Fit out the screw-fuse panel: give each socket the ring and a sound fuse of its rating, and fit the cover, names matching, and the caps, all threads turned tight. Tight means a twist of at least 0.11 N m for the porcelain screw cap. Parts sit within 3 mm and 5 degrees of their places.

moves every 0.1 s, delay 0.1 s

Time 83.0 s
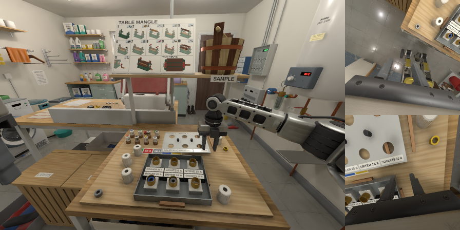C523 R542587358500600500600500494038e590539305 L426541283500600500598500519050e378502231 E489523

R544500525
R543500525
R538504522
R530507518
R517509510
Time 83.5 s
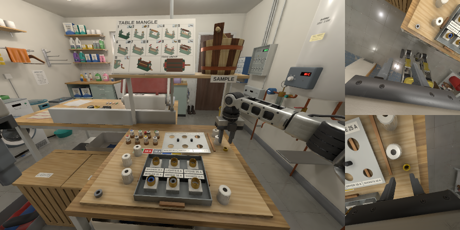C523 R565588370500600499600500494038e592538304 L426542283500600500598500519050e378502231 E489523

R506508504
R501505501
hold
R500501500500501500500
hold
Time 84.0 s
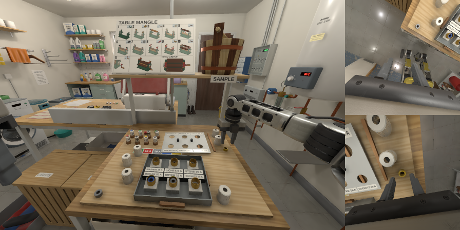C523 R568591372501600500600499494038e591540304 L426542283500600500598500519050e378502231 E489523

hold
hold
R499507500
R499514500501499501500
R500518499
R501518500
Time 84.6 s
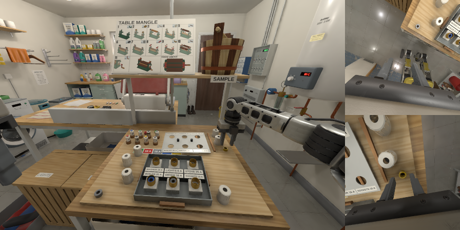C523 R567594372500600500600500494038e591541304 L426542283500600500598500519050e378502231 E489523

R500513500
R499506500
hold
hold
R500500500500500500462
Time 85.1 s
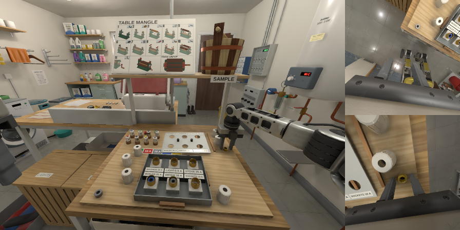C523 R568600372500600501600500494038e592544304 L426542283500600500598500519050e378502231 E489523

hold
hold
hold
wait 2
R495494497
R488487492
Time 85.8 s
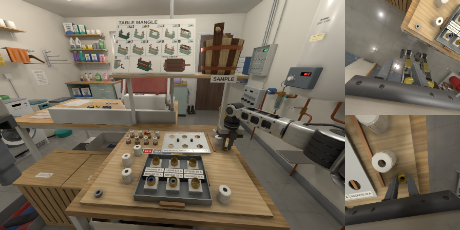C523 R568600372500600501600500494023e592544304 L426542283500600500598500519050e378502231 E489523

R476484485e505491497
R464484478
R458486474
R456487473499500500500
R456487473
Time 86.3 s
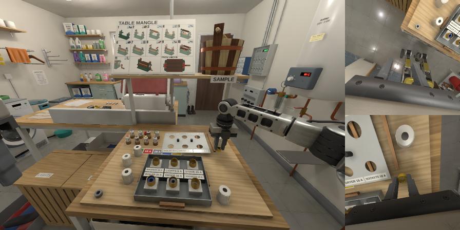C523 R552592363500600501600500494023e593541303 L426542283500600500598500519050e378502231 E489523

R457487473
R457487473e487494508
R458488474e485492509
R462492476
R469497481
